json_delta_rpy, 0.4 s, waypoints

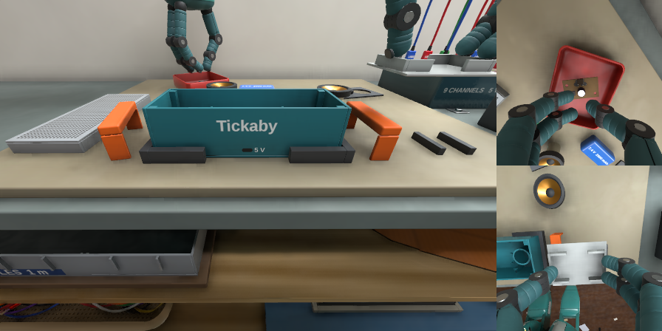R 399 -168 112, 0 0 -100, 0 -100 0, 54, tips 0 -35 145, 12 36 146, -12 36 147. L 642 98 63, 0 -1 -100, 72 -70 1, 12, tips 0 17 146, 12 -15 147, -12 -9 145. Base. Head 0 33. Camera 191 0 117, 83 0 -55, 0 -100 0

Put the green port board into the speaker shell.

{"right": {"position": {"x": 0.2, "y": 0.3, "z": -0.2}, "grip": 0.31, "thumb": {"thumb_x": 0.0, "thumb_y": 16.4, "thumb_z": -3.7}, "index": {"index_x": 0.0, "index_y": -9.7, "index_z": -1.6}, "middle": {"middle_x": 0.0, "middle_y": -13.4, "middle_z": -2.1}}, "left": {"position": {"x": -25.7, "y": 4.0, "z": 5.0}, "rotation": {"roll": 0.3, "pitch": -0.6, "yaw": -31.8}, "grip": 0.13, "thumb": {"thumb_x": 0.0, "thumb_y": 0.7, "thumb_z": 0.0}, "index": {"index_x": 0.0, "index_y": -1.0, "index_z": 0.0}, "middle": {"middle_x": 0.0, "middle_y": -7.1, "middle_z": 1.5}}, "base": {"forward": 0.1, "left": 0.0, "turn_left": 0.0}}
